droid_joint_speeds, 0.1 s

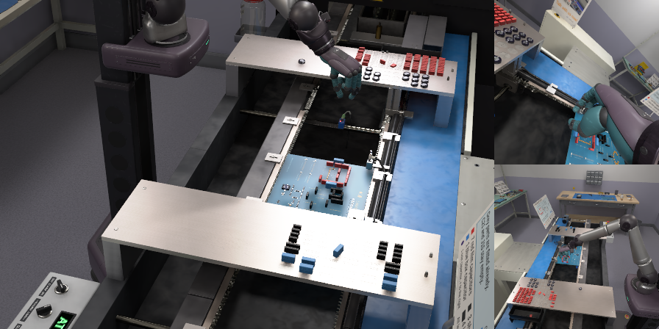R joints 30 34 10 90 19 18 -34, 635 -190 299, 6 -1 -100, 99 -10 6, 6, tips 15 32 124, 16 62 126, 6 44 74, -9 40 66, -21 39 59. Torso joints 744. Base. Camera 823 -1840 1196, -22 79 -57, 96 27 1

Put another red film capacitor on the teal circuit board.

[0.33, 0.11, 0.53, -0.08, 0.05, 0.30, -0.73, 0.94, 0.000, 0.000, 0.000, 0.000, 0.000, 0.000, 0.000, 0.000, 0.000, 0.000, 0.000, 0.000, 0.000, 0.000, 0.000, 0.002, 0.000, 0.000, 0.00]
